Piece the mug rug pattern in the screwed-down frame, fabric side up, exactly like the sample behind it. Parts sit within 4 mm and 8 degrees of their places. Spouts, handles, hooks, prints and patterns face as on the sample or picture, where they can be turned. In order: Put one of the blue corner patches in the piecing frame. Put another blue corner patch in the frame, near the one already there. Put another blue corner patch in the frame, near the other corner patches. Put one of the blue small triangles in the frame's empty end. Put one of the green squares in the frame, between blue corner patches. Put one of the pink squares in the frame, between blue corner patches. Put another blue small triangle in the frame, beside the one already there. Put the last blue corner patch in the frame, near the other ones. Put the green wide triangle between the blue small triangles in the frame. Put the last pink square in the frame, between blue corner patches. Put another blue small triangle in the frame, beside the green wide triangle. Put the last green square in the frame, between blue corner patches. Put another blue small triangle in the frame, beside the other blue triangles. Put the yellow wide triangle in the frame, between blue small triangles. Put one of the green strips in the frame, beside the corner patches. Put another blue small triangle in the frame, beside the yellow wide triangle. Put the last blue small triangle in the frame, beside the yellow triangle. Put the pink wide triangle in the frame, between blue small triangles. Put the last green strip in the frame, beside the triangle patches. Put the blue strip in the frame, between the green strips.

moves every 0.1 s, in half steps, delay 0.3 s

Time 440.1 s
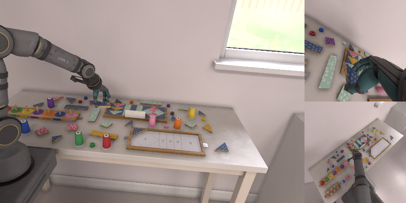C528 R445622463495600493554508584040t513512605i520565605m505565606e391538389

R591500408498516501500
R591502406498516501500
R591516406498516501500
R589532408498518501500
R578554420498516501500
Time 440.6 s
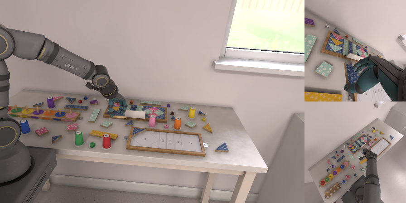C528 R464622445493600494564509577040t513512605i520565605m505565606e395538388

R562568435498512499500
R538564461
R518548482e534512502
R503526497500502500500
hold
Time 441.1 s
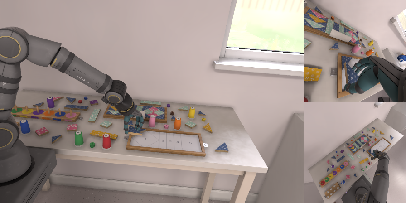C528 R484630424492599493573511568040t513512605i520565605m505565606e405541391

R499502502
hold
hold
hold
hold
R499498502
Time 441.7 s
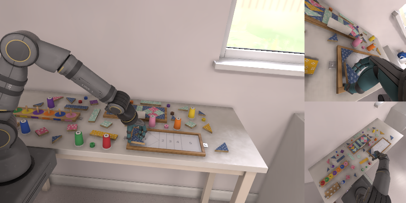C528 R486637422492599493574511566040t513512605i520565605m505565606e410543392

hold
R499500502
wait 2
R498502501
R498506501501500502500
R498512501
R500516500
R500516500
R501514502
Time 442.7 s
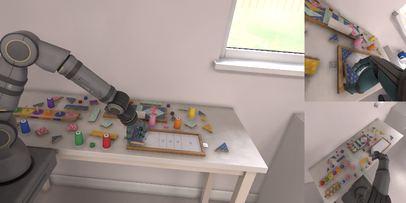C528 R486637422491599493574511566040t513512605i520565605m505565606e410543392

hold
hold
R500500500t500501500
Rt500499500i500501500m500501500
Rt500498500i500502500m500502500
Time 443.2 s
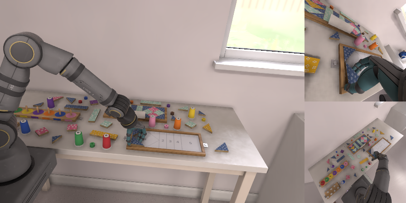C528 R486640422491599493574511566040t513512605i520565605m505565606e411544392

Rt500498500i500503500m500503500
Rt500497500i500503500m500503500
Rt500498500i500503500m500503500
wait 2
R498500501499500498500
R495500497
R493500496
R494498495
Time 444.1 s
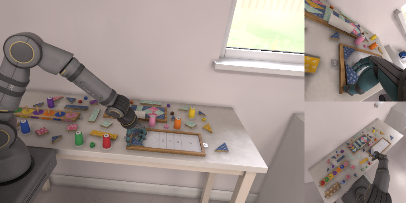C528 R486640422491599493574511566047t512509605i520569605m505569606e411544392

R495500497
hold
hold
hold
R502484501
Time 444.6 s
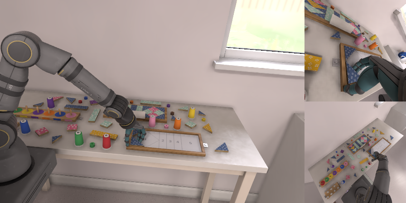C528 R485640421492599493574511566047t512509605i520569605m505570606e410543391

R503466503t500501500i500499500m500499500
R502446506
R495434510
R481424527
R462422547
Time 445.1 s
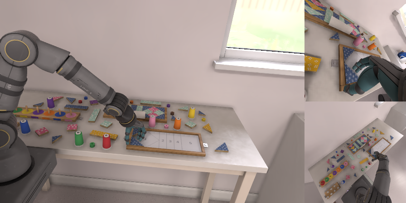C528 R485638421492599493574511566047t512509605i520569605m505569606e409543391

R440446572499502498500
R426474587501502498500
R419494598
R417498598
R417500598502502499500
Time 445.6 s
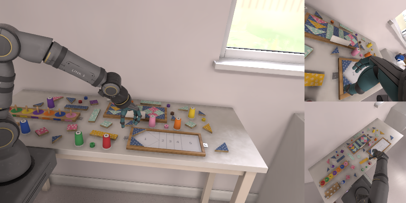C528 R478623430493599493575510566046t512510605i520568605m505569606e399539388

R416500596
R414500595503502497500
R411498592
R408500588503502497500
R405500587
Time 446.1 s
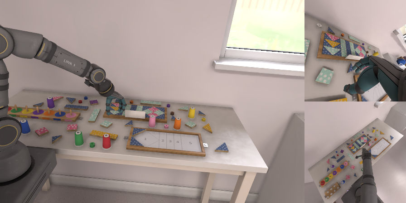C528 R459622451494600494575508565046t512510605i520568605m505569606e393538388

R405500585504502499500
R405500585
R404500583503502497500
R404500583
R402500582501502498500
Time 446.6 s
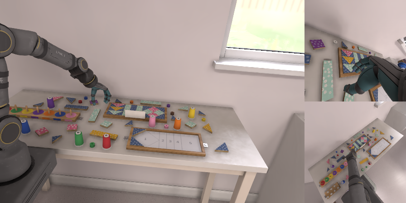C528 R439622471496600496576505565046t512510605i520568605m505569606e390538391

R403500581502502499500
R403500581504502499500
R404500583504502499500
R404500583503502497500
R403502581
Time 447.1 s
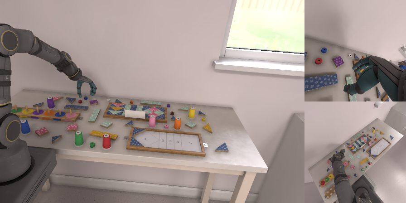C528 R417622489498600497577503564046t512510605i520568605m505569606e387540401

R410510575
R420522568502500499500
R445546548
R471564528502500499500
R492562509
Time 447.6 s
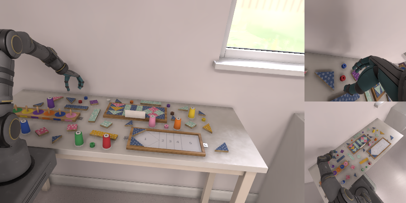C528 R396623507499600499578501563046t512510605i520568605m505569606e381547414

R499548502
R502526499
hold
hold
hold
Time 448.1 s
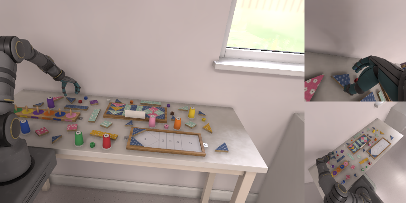C528 R390635512500600500578500563046t512510605i520568605m505569606e377553422

hold
hold
hold
R502498499
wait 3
R502512499
R502526501500498500500
R502534501
R500532500
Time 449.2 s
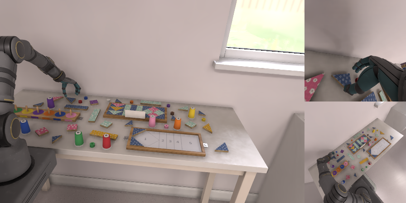C528 R391635512500600500578500563046t512510605i520568605m505569606e377554423

R500524500
R500518500
hold
hold
hold
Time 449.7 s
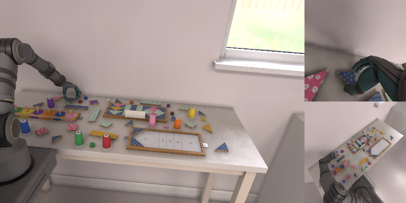C528 R391641512500600500577500564046t512510605i520568605m505569606e377556425

Rt500505500i500495500m500495500
hold
Ri500495500m500494500
Rt500504500i500495500m500494500
Rt500505500i500495500m500494500
Rt500500499i500495500m500497500
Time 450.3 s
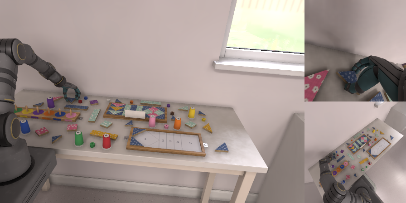C528 R391642512500600500577500564038t512514605i520564605m505565606e376556425

Rt500503499i500499500m500499499
Ri500501500
hold
hold
R502474499
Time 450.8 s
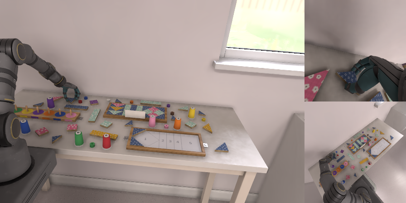C528 R391642512500600500577500564034t512514604i520561605m505561606e376556425

R502446499
R502416499
R503406497e518472470
R515416489500506500500t501502500i499498500
R532436476501512498500
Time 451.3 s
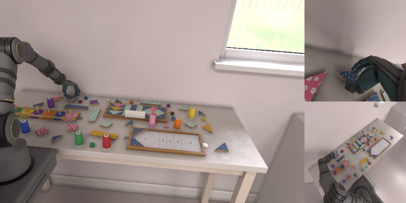C528 R391637512500600500577500564034t512515604i520562606m505561605e377555424

R559466455501522498500
R581484436501530498500
R598496424499536498500
R603500421501538498500
R603500421501540498500
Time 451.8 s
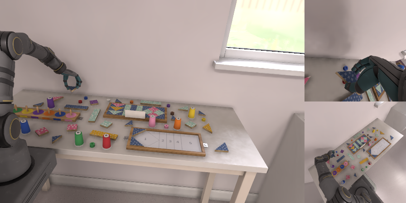C528 R395623508501600501581499559034t513515604i520562606m505561605e380549417

R603500421501540498500
R602500421499540496500
R602500421499540496500
R602500421499538496500
R602500421499538498500t499503500
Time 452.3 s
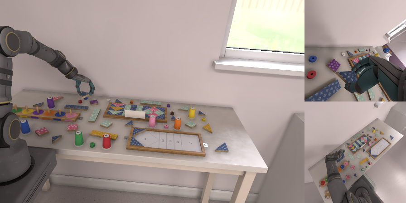C528 R420622489503600502595497530034t513515604i520562606m505561605e384543408

R602500421499538498500
R602498421499540496500
R602498421499540496500
R602498421499538496500
R602500421499538496500
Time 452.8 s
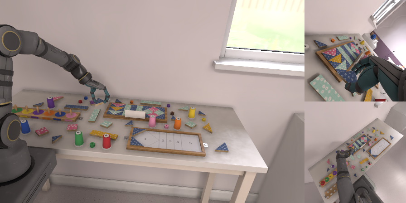C528 R440622473505600500600495504034t512515605i520562606m505561605e387542404

R602500423499538496500
R602500423499540496500
R602500423499540496500
R602500421499540496500
R602500421499538496500
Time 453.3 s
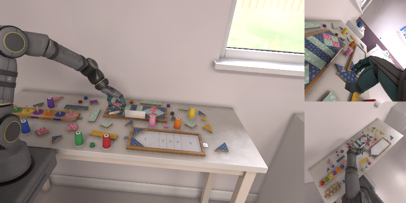C528 R465622454507600498596493472034t512515605i520562606m505561605e392542404

R602500421499538496500
R600502424497538497500
R602514423497538497500
R598530424498538499500
R588552432499532498500e574556524
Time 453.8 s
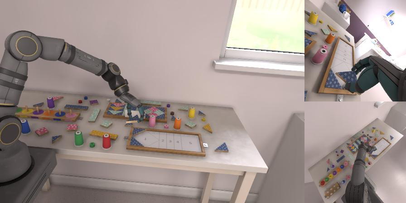C528 R487622437508600495583490445034t512515605i520562606m505561605e400546410

R569566446499526498500e568556519
R542564466499516498500
R519548486
R504526499
hold
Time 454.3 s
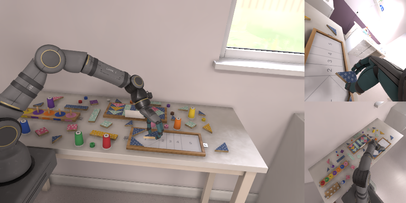C528 R507632422507599491566489426034t512515605i520562606m505561605e415557416

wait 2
R500498500
hold
R500500500499500498500
R499504502501502496500
R499508502
R499514502
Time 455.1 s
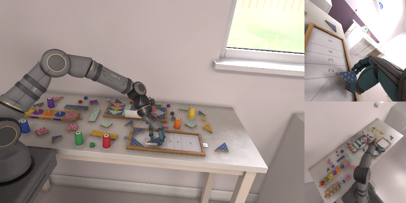C528 R508637421508599491565488425034t512515605i520562606m505561605e418561417

R500514500
R500514500
R500510500
hold
Rt500501500i500499500m500499500
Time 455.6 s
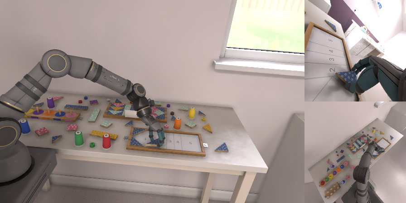C528 R508639421509599491564487424034t512515605i520562606m505561605e418562418

Rt501500500i500499500m500499500
Rt500499500i500501500m500501500
Rt500498500i500502500m500502500
Rt500498500i500503500m500503500
Rt500497500i500504500m500504500
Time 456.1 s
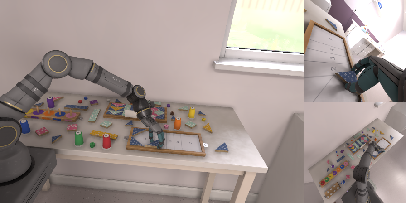C528 R508640421509599491564487424034t512515605i520562606m505561605e418563419

Ri500504500m500504500
hold
hold
hold
R501500502
R505500503499500502500
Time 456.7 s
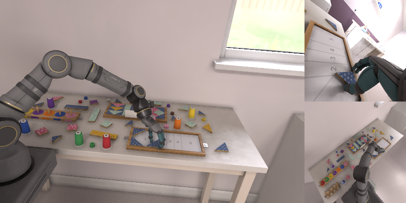C528 R508640421509599491564487424042t512511605i520567606m505566605e418563419

R507500502
R508498500
R506498498
R503498497
hold
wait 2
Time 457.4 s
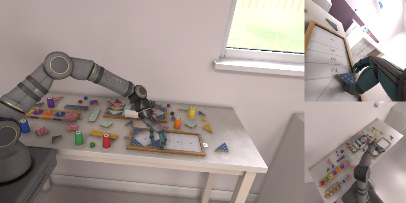C528 R509640421508599491564488424043t512511605i520567606m505567605e419564419

hold
hold
R498500501
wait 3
R499484502
R497466503
R497444503
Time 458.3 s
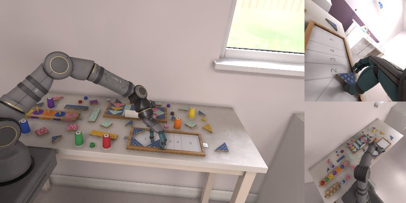C528 R509640420508599491564488424043t512511605i520567606m505567605e419563419

R496432501498500501500
R499424502
R499428502
R501450502
R500474500
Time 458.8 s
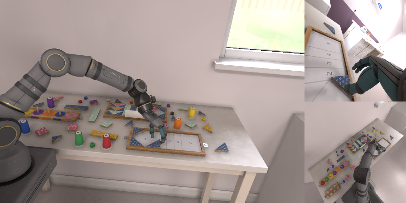C528 R509632421508599491564488424043t512511605i520567606m505567605e418560417

hold
hold
hold
B499500500
B490500499
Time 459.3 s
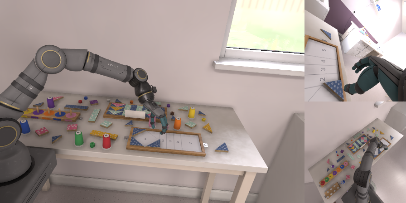C528 R509622421508599490564487424044t512511605i520567606m505567605e416557415

B476500497
B465501496
B466501496
B478501498
B492505499
B500516500
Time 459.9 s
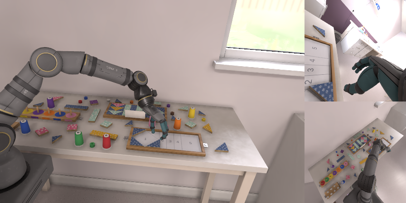C528 R509622413508599490564487424044t512511605i520567606m505567605e416557407

B501531500
B499545501
B498556501
B498563501
B498566501
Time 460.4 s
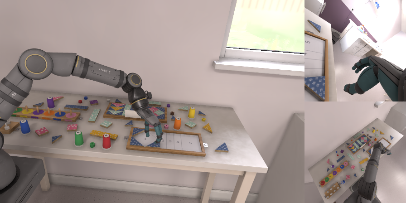C528 R501623407508599490563487424044t512511605i520567606m505567605e410557402

B498565501
B498560500
B499551500
B499539500
B499524501
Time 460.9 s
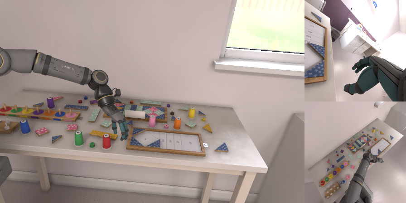C528 R469622408508599490564487424044t512511605i520567606m505567605e380557403

hold
hold
hold
hold
hold
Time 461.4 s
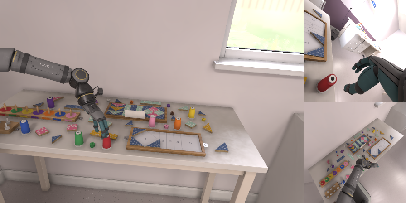C528 R455622408508599490564487424044t512511605i520567606m505567605e362557403

hold
R485500513t500502500i500498500m500499500
R468500526t500506500i500495500m500495500
R440498551502498501500i500495500
R420498568i500498499m500498499
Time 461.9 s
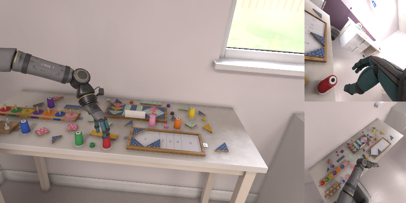C528 R456622408508599490564487424043t512511605i520567606m505567605e363557403

R405498581503496503500i500498500m500498500
R400500583i500499500
R400498583503496503500
R400500583
R402500584503496503500
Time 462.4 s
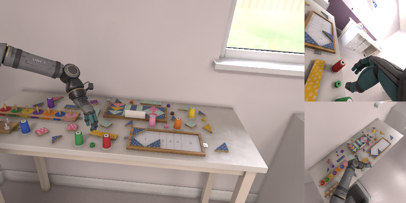C528 R443622419508599492565489425034t512517605i520563605m505563605e355554405

R402500584
R402500584503496503500
R400500584503496503500
R400500584504496505500
R400500584
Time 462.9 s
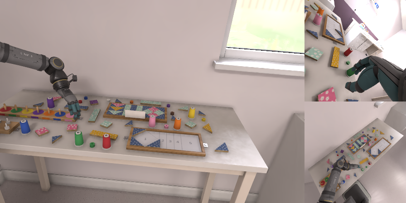C528 R418622440506600494567491426032t512517605i520562606m505561605e345552406

R402500584501498504500
R402500584501498504500
R402500582503496503500
R402500582503496503500
R402500582503496503500
